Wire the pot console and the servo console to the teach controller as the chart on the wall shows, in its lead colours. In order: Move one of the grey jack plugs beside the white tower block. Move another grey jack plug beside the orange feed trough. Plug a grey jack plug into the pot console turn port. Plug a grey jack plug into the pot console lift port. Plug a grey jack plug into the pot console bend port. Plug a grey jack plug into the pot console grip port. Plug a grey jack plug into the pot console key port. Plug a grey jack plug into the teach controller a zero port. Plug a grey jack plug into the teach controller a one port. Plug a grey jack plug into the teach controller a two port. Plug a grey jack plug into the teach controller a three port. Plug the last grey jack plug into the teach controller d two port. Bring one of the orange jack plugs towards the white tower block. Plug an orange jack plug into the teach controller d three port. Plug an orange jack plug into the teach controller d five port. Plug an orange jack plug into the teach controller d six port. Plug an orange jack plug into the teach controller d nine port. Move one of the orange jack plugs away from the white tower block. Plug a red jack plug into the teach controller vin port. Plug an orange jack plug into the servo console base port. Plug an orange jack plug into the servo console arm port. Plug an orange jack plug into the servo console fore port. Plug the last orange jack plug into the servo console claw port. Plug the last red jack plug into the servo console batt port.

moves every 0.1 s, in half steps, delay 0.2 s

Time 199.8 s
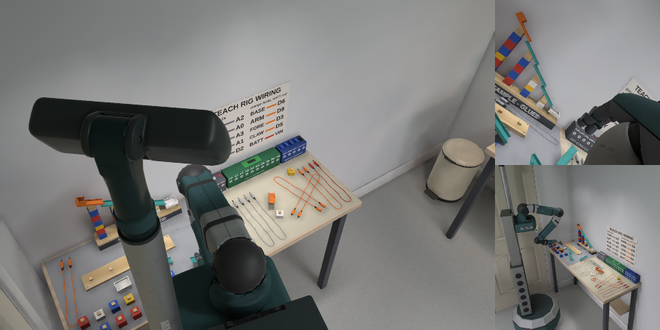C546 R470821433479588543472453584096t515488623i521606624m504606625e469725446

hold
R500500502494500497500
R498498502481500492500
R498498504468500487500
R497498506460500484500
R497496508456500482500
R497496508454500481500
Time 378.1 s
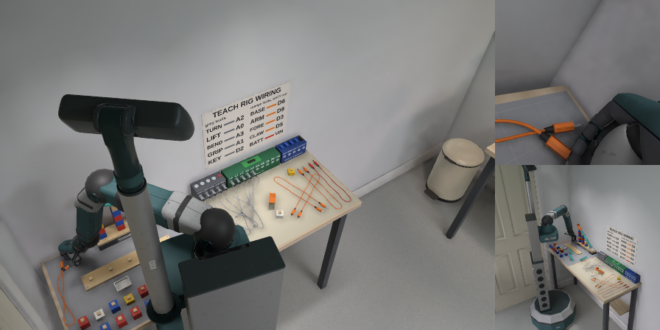C546 R341866469493599490414500552000t518535606i520548607m506544564e404734449

R522500518500504500500i502491493m500501499
R522500516500504500500t500503498i502493494
R515500510t500501499i501497498
R507500505t500499500i500501500m500499501
Rt500496501i499503501
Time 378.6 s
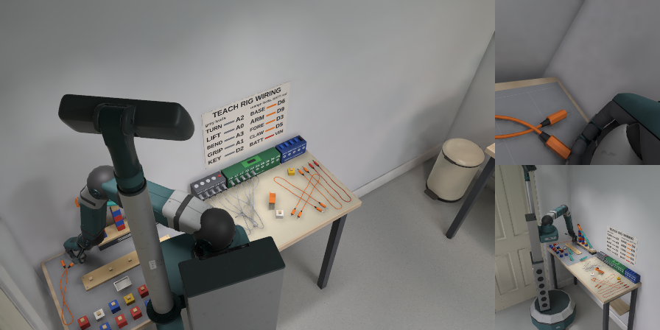C546 R345866472493599490416500554000t518535606i520548607m506545563e405732452

Rt500494501i499505501
Rt499490500i497518501m500500502
Rt499493501m500500507
Rt499498499i498512499m500501507
Rt500502500i500504499m500500506
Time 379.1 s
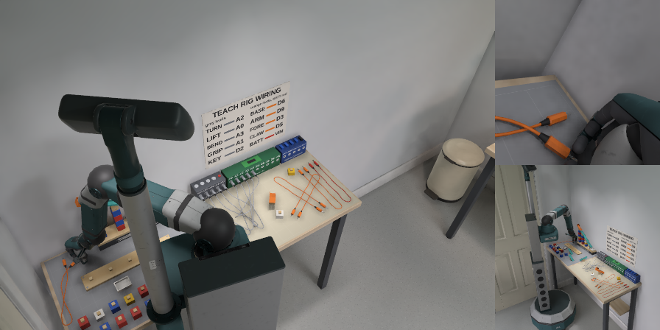C546 R345866472493599490416500554013t517526606i518563609m506543566e405732452

Rm500500505
R500498500t500501500
R497494494
R493488487500498500500
R490486483500496500500
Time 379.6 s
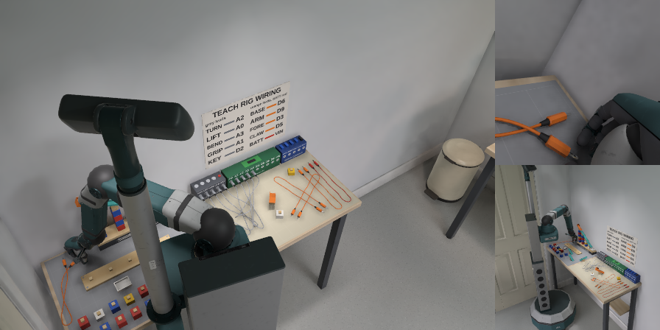C546 R345865472493599490416500554013t517527606i518567608m506543574e405732452

R490486483500496500500
R495492488
R497496494
hold
hold
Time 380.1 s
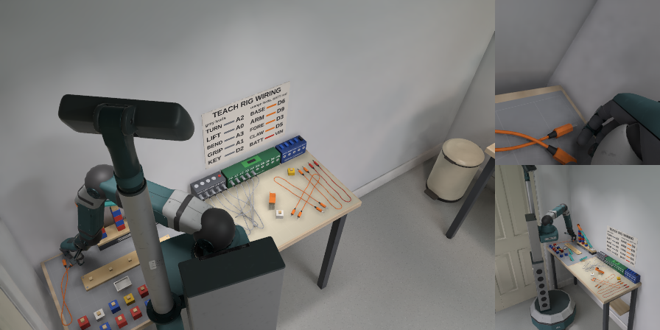C546 R343863469493599490415500552013t517527606i518567608m506543574e405730450

R500512496t500503500i500497500
R499524494500498500500t500502499i500498499
R499522494t500503500i500497500
R500512498t500502499i500497499m500500499
Rt500503500i500496500m500500501
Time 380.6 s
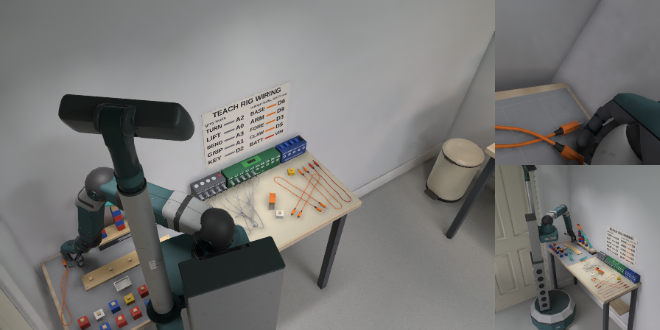C546 R343866468493599490414500552009t517530606i518564607m506543574e404733449

R502502502i500495500m500500501
R502500504t500503501i500496501m500500501
R505500506i500495500
Rt500503500i500495500
Rt500503500i500495500
